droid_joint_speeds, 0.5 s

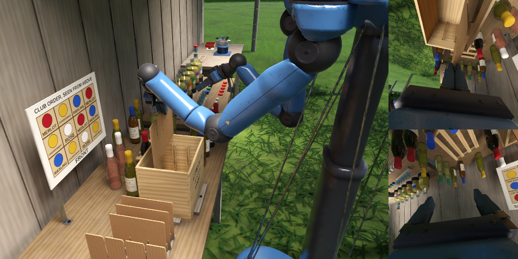R joints 26 -11 142 0 -80 0, 443 -392 454, 70 -34 -63, 44 90 0, 94. L joints -23 35 86 31 -106 -55, 565 -105 436, -2 -52 -85, 100 0 -2, 6. Torso joints 831. Base. Camera 200 920 922, 20 -86 -47, -98 -22 -2

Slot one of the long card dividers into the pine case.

[0.00, 0.00, 0.00, 0.00, 0.00, 0.00, 0.00, -0.04, -0.04, -0.10, -0.10, 0.10, -0.06, 1.00, 0.000, 0.000, 0.000, 0.000]
